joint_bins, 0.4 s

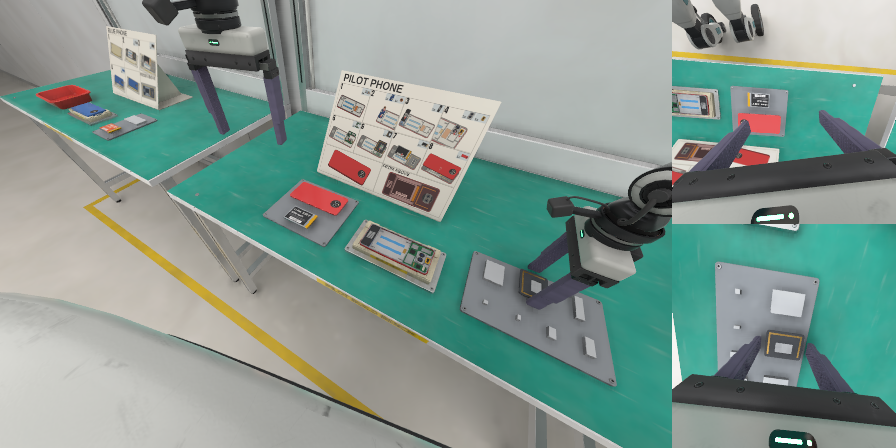R joints 101 54 -112 97 -85 77 -37, 478 -310 26, 0 0 -100, 98 -22 0, 84. L joints -48 138 52 75 121 -92 23, 520 335 236, 0 0 -100, 0 100 0, 128. Torso joints 298. Base. Camera 144 24 464, 62 20 -76, 31 -95 0

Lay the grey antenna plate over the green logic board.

128 128 128 128 128 128 128 133 128 128 128 128 128 128 128 255 128 128 128 128
